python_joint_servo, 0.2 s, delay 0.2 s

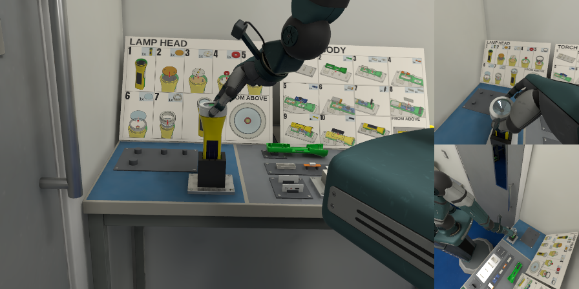R joints -9 20 141 -32 54, 531 108 174, 33 54 -77, 85 -52 0, 33, tips 15 14 125, 15 79 126, 6 45 63. Torso joints 707. Camera -135 470 372, 82 -45 -34, -47 -88 4
arm.servo_j([-0.149, 0.341, 2.458, -0.561, 0.936])
arm.gripper.move(0.033)
arm.move_thumb(0.015, 0.014, 0.125)
arm.move_index(0.015, 0.079, 0.126)
arm.move_middle(0.006, 0.045, 0.063)
torso.move(0.707)

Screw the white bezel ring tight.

arm.servo_j([-0.150, 0.334, 2.445, -0.519, 0.907])
arm.gripper.move(0.035)
arm.move_thumb(0.015, 0.012, 0.125)
arm.move_index(0.015, 0.081, 0.126)
